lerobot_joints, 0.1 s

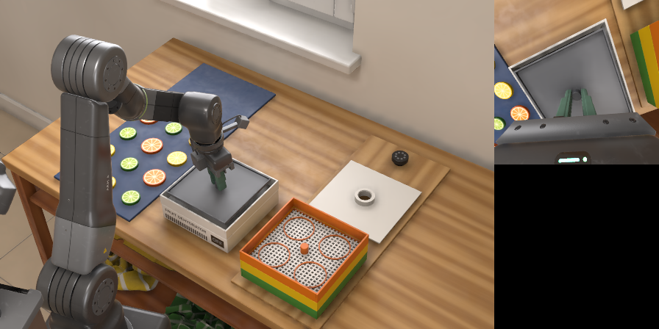R joints 8 30 99 -5 46 36, 489 -138 99, 7 -7 -99, -65 -76 1, 17. Torso joints 469. Base. Camera -714 -622 1352, 69 24 -68, 28 -96 -4
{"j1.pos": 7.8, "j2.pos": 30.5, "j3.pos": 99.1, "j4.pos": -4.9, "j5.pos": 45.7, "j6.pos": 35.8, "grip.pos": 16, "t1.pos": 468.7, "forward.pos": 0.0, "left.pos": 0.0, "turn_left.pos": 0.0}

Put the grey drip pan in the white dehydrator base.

{"j1.pos": 7.7, "j2.pos": 32.6, "j3.pos": 99.8, "j4.pos": -5.3, "j5.pos": 43.0, "j6.pos": 36.3, "grip.pos": 11, "t1.pos": 468.7, "forward.pos": -0.1, "left.pos": 0.2, "turn_left.pos": 0.0}
